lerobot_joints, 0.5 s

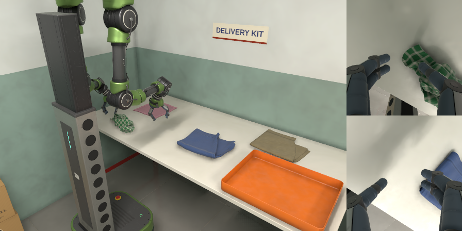R joints -5 -15 107 26 -108 44, 368 -153 959, 25 0 -97, 77 -61 20, 64, tips 0 -42 145, 12 40 147, -12 40 147. L joints 41 -13 88 39 -82 76, 325 347 860, -1 2 -100, 56 -82 -2, 54, tips 0 36 145, 12 -35 147, -12 -35 147. Torso joints 842. Base. Camera -708 -1268 1704, 66 61 -43, 67 -74 -2
{"right_j1.pos": -4.8, "right_j2.pos": -14.6, "right_j3.pos": 107.0, "right_j4.pos": 26.1, "right_j5.pos": -107.6, "right_j6.pos": 43.7, "right_grip.pos": 51, "right_thumb_x.pos": 0.0, "right_thumb_y.pos": -41.5, "right_thumb_z.pos": 145.2, "right_index_x.pos": 11.5, "right_index_y.pos": 40.0, "right_index_z.pos": 146.9, "right_middle_x.pos": -11.5, "right_middle_y.pos": 39.8, "right_middle_z.pos": 146.6, "left_j1.pos": 40.9, "left_j2.pos": -12.7, "left_j3.pos": 87.7, "left_j4.pos": 38.8, "left_j5.pos": -82.3, "left_j6.pos": 75.6, "left_grip.pos": 43, "left_thumb_x.pos": 0.0, "left_thumb_y.pos": 36.4, "left_thumb_z.pos": 145.4, "left_index_x.pos": 11.5, "left_index_y.pos": -34.8, "left_index_z.pos": 147.0, "left_middle_x.pos": -11.5, "left_middle_y.pos": -34.7, "left_middle_z.pos": 146.7, "t1.pos": 842.5, "forward.pos": 0.0, "left.pos": 0.0, "turn_left.pos": 0.0}

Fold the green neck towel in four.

{"right_j1.pos": -4.8, "right_j2.pos": -14.6, "right_j3.pos": 107.0, "right_j4.pos": 26.0, "right_j5.pos": -107.6, "right_j6.pos": 43.7, "right_grip.pos": 51, "right_thumb_x.pos": 0.0, "right_thumb_y.pos": -41.5, "right_thumb_z.pos": 145.2, "right_index_x.pos": 11.5, "right_index_y.pos": 40.4, "right_index_z.pos": 146.9, "right_middle_x.pos": -11.5, "right_middle_y.pos": 40.2, "right_middle_z.pos": 146.3, "left_j1.pos": 38.6, "left_j2.pos": -8.6, "left_j3.pos": 84.1, "left_j4.pos": 34.7, "left_j5.pos": -94.7, "left_j6.pos": 60.5, "left_grip.pos": 41, "left_thumb_x.pos": 0.0, "left_thumb_y.pos": 35.8, "left_thumb_z.pos": 145.5, "left_index_x.pos": 11.5, "left_index_y.pos": -33.9, "left_index_z.pos": 147.0, "left_middle_x.pos": -11.5, "left_middle_y.pos": -34.1, "left_middle_z.pos": 146.7, "t1.pos": 842.5, "forward.pos": 0.2, "left.pos": -0.2, "turn_left.pos": 0.0}
